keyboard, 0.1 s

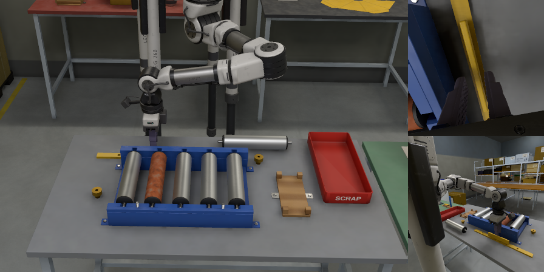R -151 923 1327, 1 100 0, 1 0 100, 22. Base. Camera 989, 1 56 83, 100 -1 0

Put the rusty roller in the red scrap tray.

> r15 s4 k1 q2 j1 z5
